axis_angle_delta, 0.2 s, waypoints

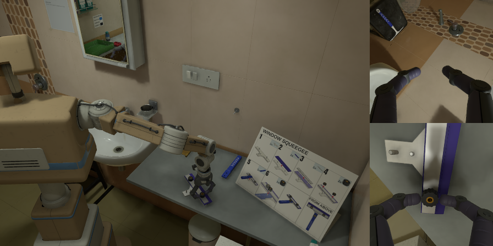R 12 -678 24, -1 0 -100, 46 -89 -1, 27, tips 0 -24 130, 0 20 131. L 452 286 271, 86 9 -51, 42 46 78, 35, tips 0 26 146, 0 -25 146. Base. Camera -891 -566 1076, 82 -3 -57, -4 -100 -1

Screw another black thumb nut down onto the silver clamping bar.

right position: 0.2 0.2 0.2; rotation: 0.01 -0.01 1.00 48.7; gripper: 3.9; thumb: 0.0 -0.4 0.0; index: 0.0 0.8 0.0
left position: 0.0 0.0 -0.1; rotation: -0.13 0.28 0.95 0.2; gripper: 3.5; thumb: 0.0 0.0 0.0; index: 0.0 0.0 0.0
base: 0.0 0.0 0.1
